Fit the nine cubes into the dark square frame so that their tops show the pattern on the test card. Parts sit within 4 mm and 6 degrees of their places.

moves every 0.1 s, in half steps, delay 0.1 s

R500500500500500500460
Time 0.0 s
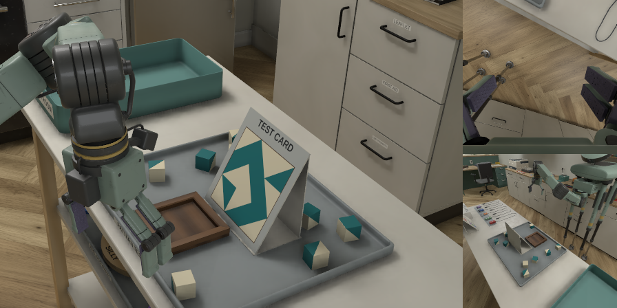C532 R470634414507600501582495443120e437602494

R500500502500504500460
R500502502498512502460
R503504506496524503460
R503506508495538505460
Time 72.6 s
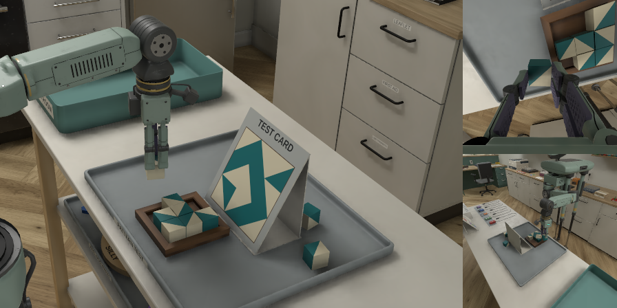C532 R470671528500600500517500402034e399621474

R503500463498560500500
R504502469498558500500
R502506471498560500500
R500508476500560500500
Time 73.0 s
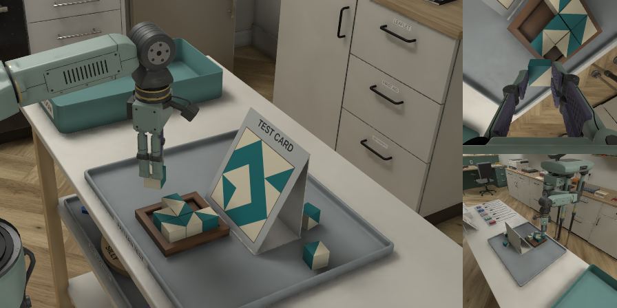C532 R470671520500600500473500404034e395623472

R503508477500560500500
R501512480500560500500
R502514484498558500500
R500512488498552500500
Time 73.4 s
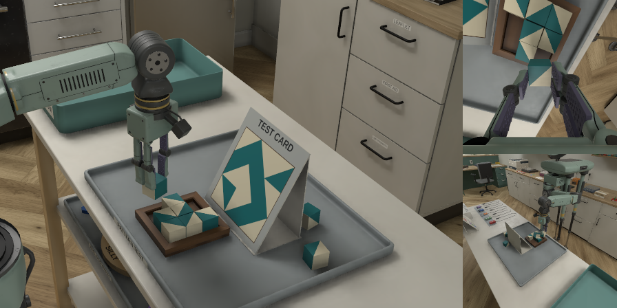C532 R471674515500600500429500429034e393626472

R502510490500542500500
R501508492500528500500
R499506496500518500500
hold
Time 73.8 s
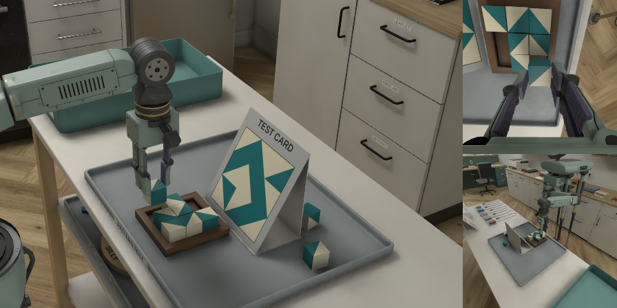C532 R471676513500600500414500448034e392628472

hold
R502500500
hold
hold
hold
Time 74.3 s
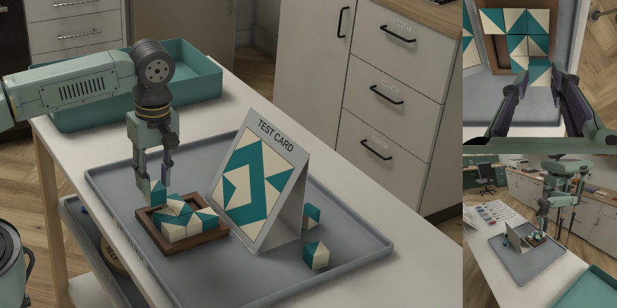C532 R471676513500600500414500449034e392628472

R500506498502500500500
R500512498
R500518498
R502524500
R504524499
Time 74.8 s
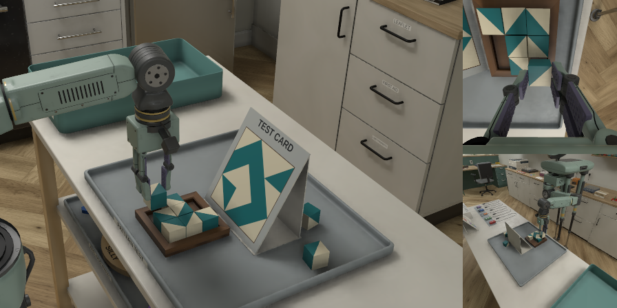C532 R471679513500600500414500449034e391630472

R506522499
R504516499
R502512500
R500512500
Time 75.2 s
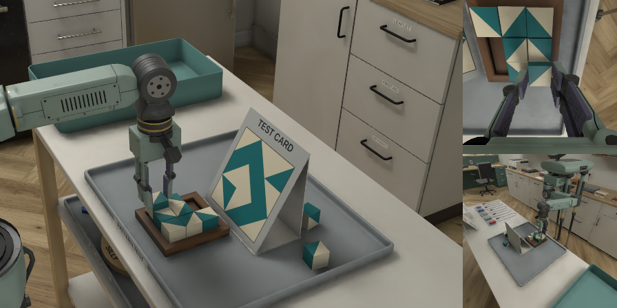C532 R472683513500600501414500449034e392632472

R500512500
R500508500
hold
hold
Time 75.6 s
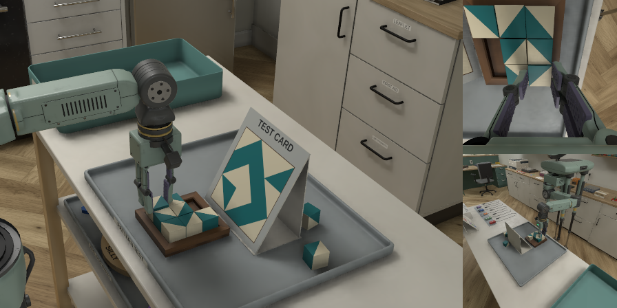C532 R472686513500600500414500449034e391633473

hold
hold
R500500500500500500510
R500500500500500500509
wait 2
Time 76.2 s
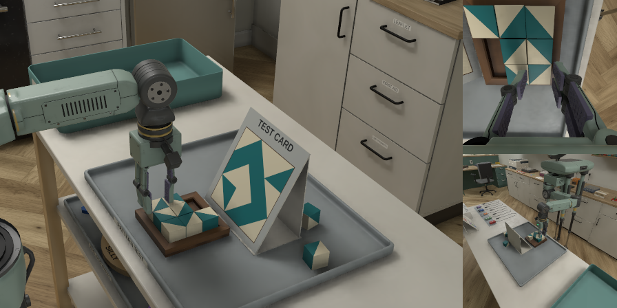C532 R472686513500600500414500449042e391633472

R500498500
R500494498
R504486497
R513472490504500501500
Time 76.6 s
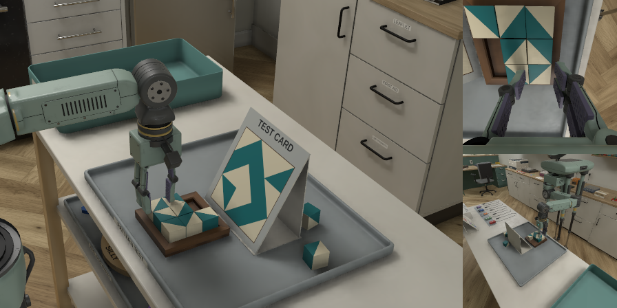C532 R472685513500600500414500449043e392632472

R525462478507502505500
R546458459511504508500
R566458444516506510500
R575466436518508510500
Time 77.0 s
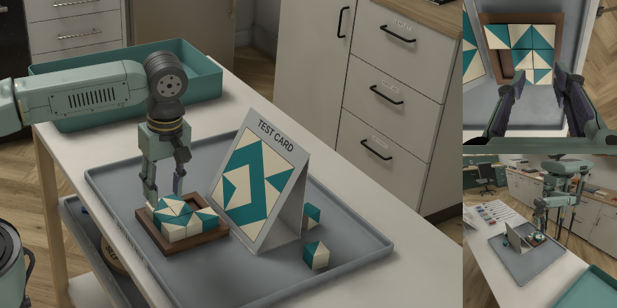C532 R478677508497600506413500450043e396626473

R579476434518510510500
R585484431518514510500
R587490434517514508500
R590496442517512508500e600482509
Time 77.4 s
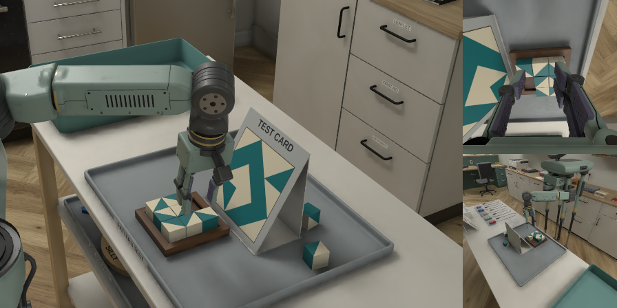C532 R495672493490597520410500457043e411617476

R594502452517508508500
R602508467515498508500
R609510484517486506500
R606512505517474508500
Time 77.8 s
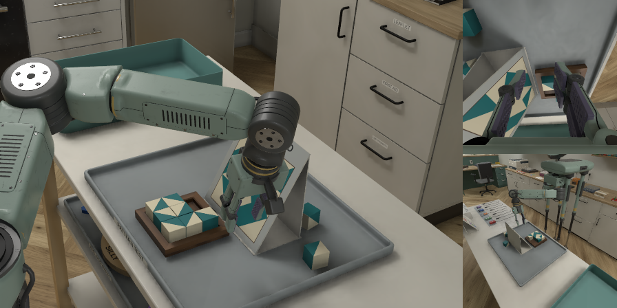C532 R516672483485593533408499461043e436614477

R604514521517468508500
R602516535518466510500
R598518544518466511500
R582518550518474513500
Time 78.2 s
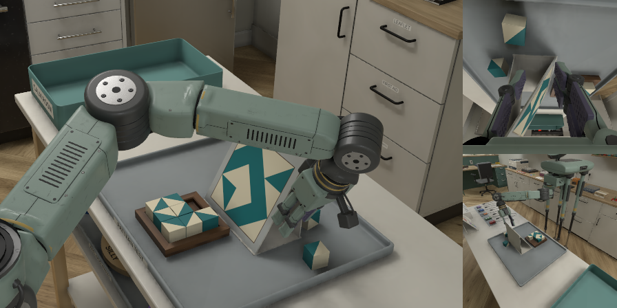C532 R539675486471587540419499441043e467616469

R567516555518484513500e615534428
R555518555518494513500e598536427
R542522552518502513500
R526526541516508512500
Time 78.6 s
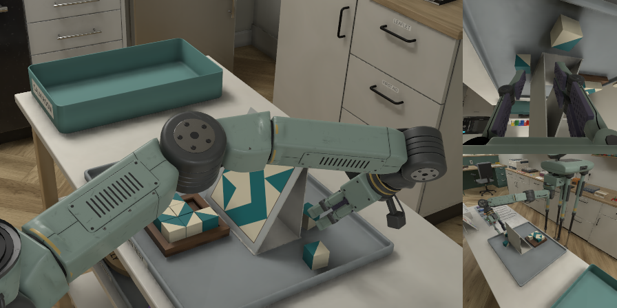C532 R555678497455578544428499430043e494625453

R512526528511508506500
R502524516507506503500
R499518508
R499510504
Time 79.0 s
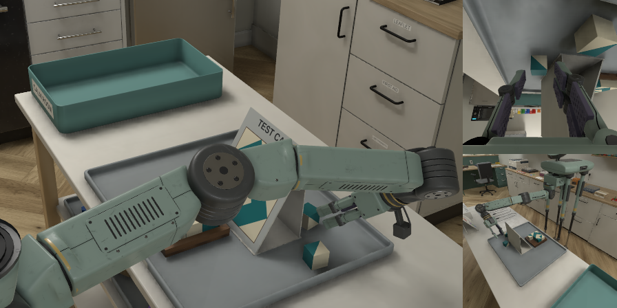C532 R559683502453571553426500433043e501632447

R500504502
hold
hold
R491508509
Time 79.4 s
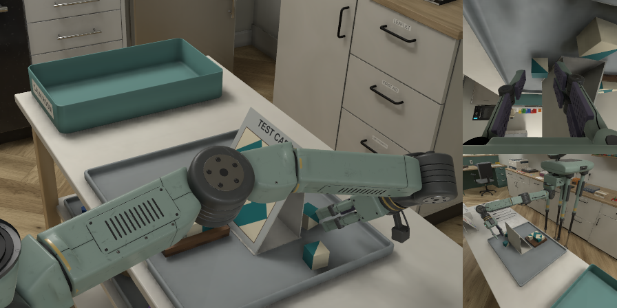C532 R559685503453571553425500434043e501632447

R483516519
R476524526
R474528528
R478526526
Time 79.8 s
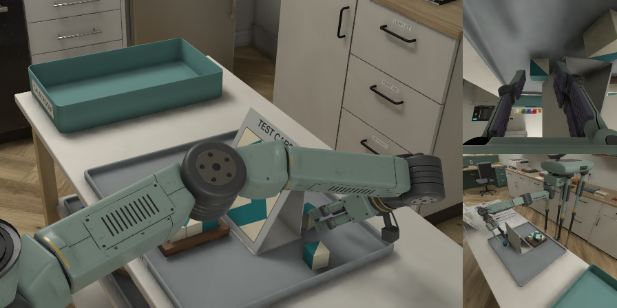C532 R555689507453571553425500434043e498633451

R481522523
R486514514
R493508507
hold
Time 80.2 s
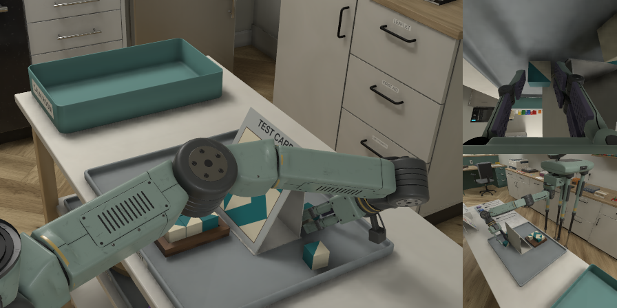C532 R551693511453571553425500434043e494634455

R498502502
hold
R500500500500500500460
R502500500500500500460
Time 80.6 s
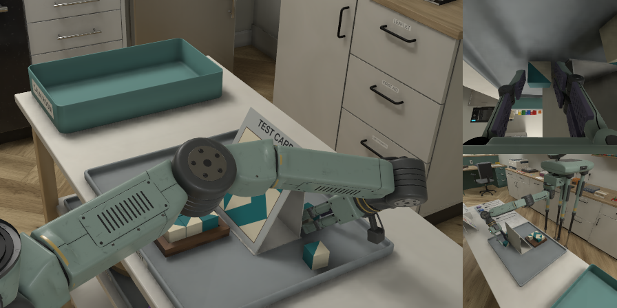C532 R551693512453571553425500434042e494634455

R500500500500500500460
R500500500500500500464
hold
hold
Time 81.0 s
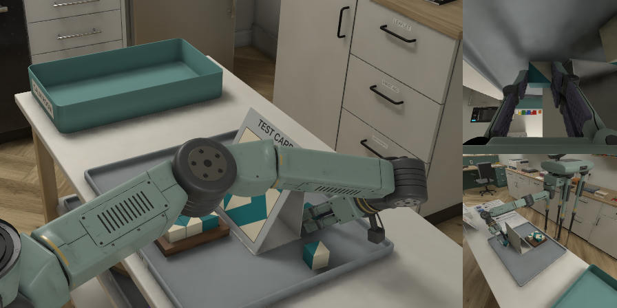C532 R551693512453571553425500434034e494634455

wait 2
R500490500
R502478498498500498500
R511460492493498495500
R522446485488494490500
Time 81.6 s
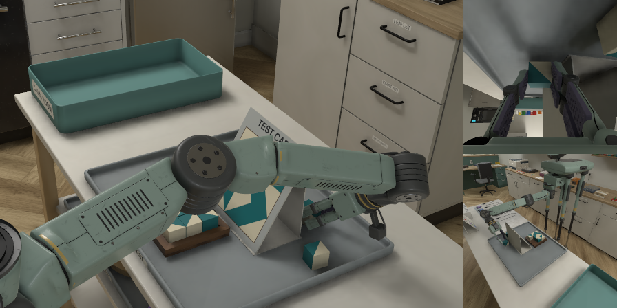C532 R552690511454572552425500434034e494633455

R536440468479490479500
R544444455471486470500
R539452448468482464500
R527464439466480463500
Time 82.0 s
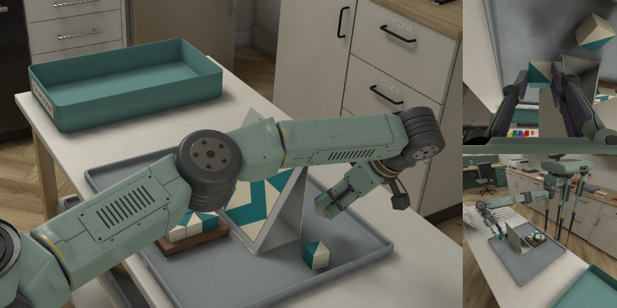C532 R560678503464587534431501427034e497628451

R501478437470480464500
R478484434473478466500
R452490434475478467500
R432496437477478469500
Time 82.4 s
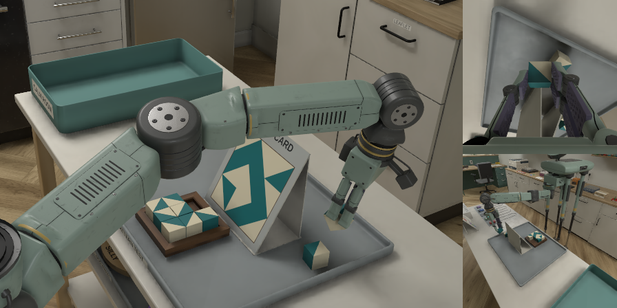C532 R559673490486598512443501418034e483621461

R417500444477476465500
R408502451476472461500
R410506463478472459500
R415508474479472457500
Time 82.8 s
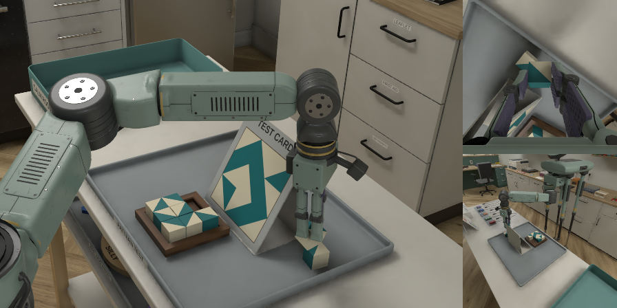C532 R539673478516599495462502407034e439621479

R429512486481474452500e334570511
R445518496483474452500
R458526500487474453500
R466530503491476455500
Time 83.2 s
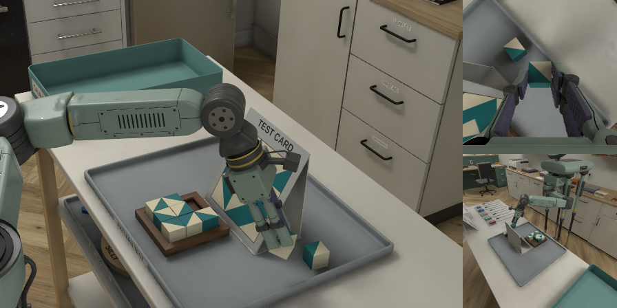C532 R528675476547588491480501402034e413632480

R476534504494482462500
R484540504496486470500
R492536501497492482500
R498524498499496492500
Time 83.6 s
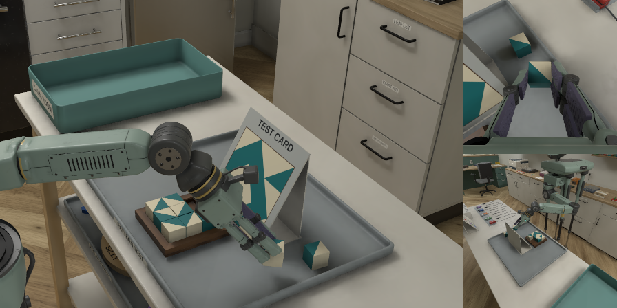C532 R523683477569572495493500400034e392650473

R500514498
hold
hold
R498510500
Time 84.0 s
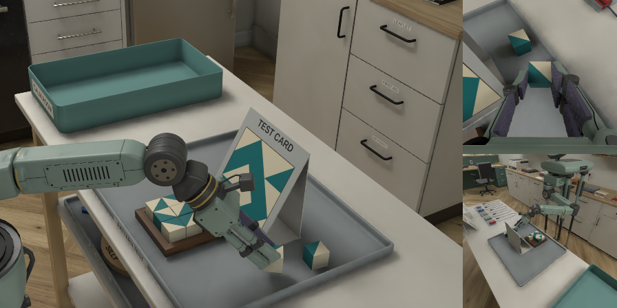C532 R523686477570571496494500400034e390654472

R498520500
R500522500
R500518502
R500514502
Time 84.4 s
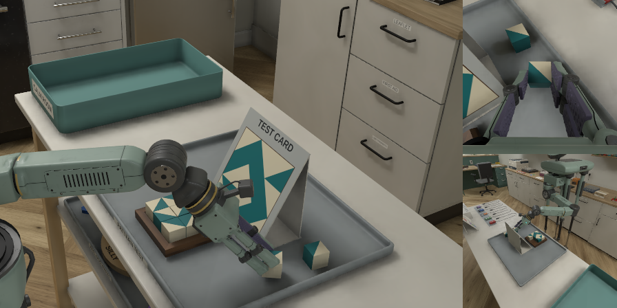C532 R523690477570571496494500400034e390656472

R498510500
hold
hold
hold
R502500500500500500518
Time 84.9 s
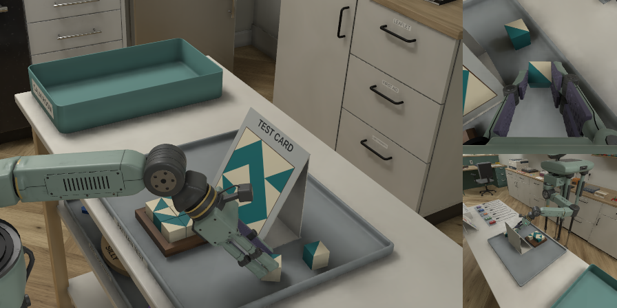C532 R523691477570571496494500400034e390657471

hold
hold
hold
hold
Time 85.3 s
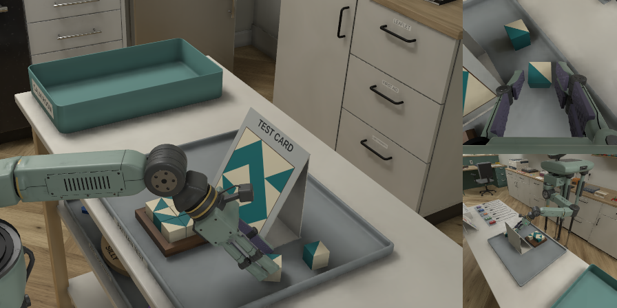C532 R523691477570571496494500400051e390657471

hold
R500492500500500502500
R500478500501500508500
R502462500501500520500
